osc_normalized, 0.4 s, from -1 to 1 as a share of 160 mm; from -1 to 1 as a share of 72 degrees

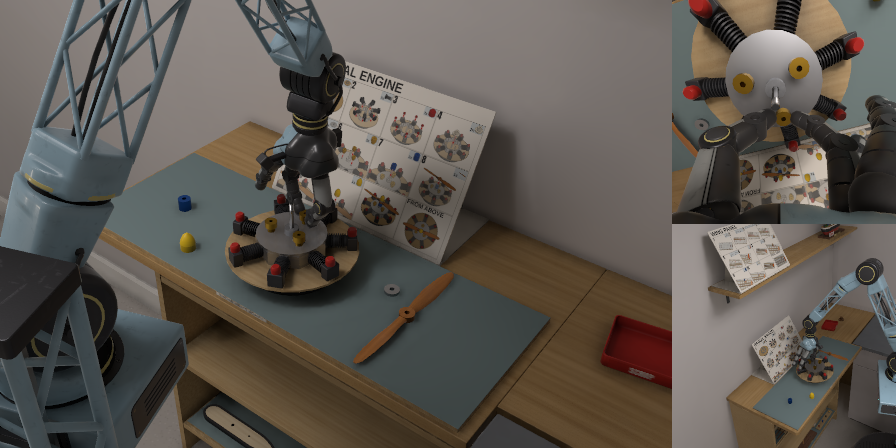R 589 -146 1015, 2 7 -100, 61 79 6, 17, tips 0 -22 175, 30 108 169, 0 18 177, -30 108 171. Base. Camera -526 -553 1844, 77 24 -59, 31 -95 1

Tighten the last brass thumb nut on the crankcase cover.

[-0.002, -0.001, -0.002, 0.009, 0.018, -0.312, 0.80, 0.000, -0.031, 0.010, 0.000, 0.020, -0.011, 0.000, 0.058, 0.020, 0.000, 0.000, 0.000, 0.000, 0.000, 0.000]
